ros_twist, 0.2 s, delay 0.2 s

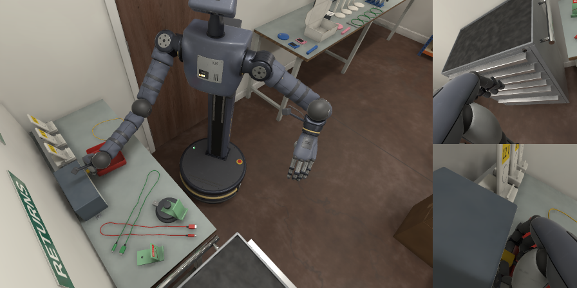R 619 -431 41, 17 -19 -97, -49 -87 8, 5, tips 17 33 107, 18 60 109, 6 45 63, -10 43 56, -22 42 51. L 431 457 323, 0 0 -100, -100 0 0, 96, tips 15 12 123, 21 -106 124, 4 -106 125, -13 -107 122, -28 -104 102. Base. Camera 1020 323 1107, -58 -17 -79, -33 94 4

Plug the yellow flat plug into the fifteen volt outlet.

right_twist: {linear: {x: -0.004, y: -0.016, z: 0.000}, angular: {x: 0.00, y: 0.00, z: 0.00}}
right_gripper: {position: 0.000}
right_thumb: {thumb_x: 0.000, thumb_y: 0.000, thumb_z: 0.000}
right_index: {index_x: 0.000, index_y: 0.000, index_z: 0.000}
right_middle: {middle_x: 0.000, middle_y: 0.000, middle_z: 0.000}
right_ring: {ring_x: 0.000, ring_y: 0.000, ring_z: 0.000}
right_little: {little_x: 0.000, little_y: 0.000, little_z: 0.000}
left_twist: {linear: {x: 0.000, y: 0.000, z: 0.000}, angular: {x: 0.00, y: 0.00, z: 0.00}}
left_gripper: {position: 0.096}
left_thumb: {thumb_x: 0.000, thumb_y: 0.000, thumb_z: 0.000}
left_index: {index_x: 0.000, index_y: 0.000, index_z: 0.000}
left_middle: {middle_x: 0.000, middle_y: 0.000, middle_z: 0.000}
left_ring: {ring_x: 0.000, ring_y: 0.000, ring_z: 0.000}
left_little: {little_x: 0.000, little_y: 0.000, little_z: 0.000}
cmd_vel: {linear: {x: 0.000, y: 0.000}, angular: {z: 0.01}}
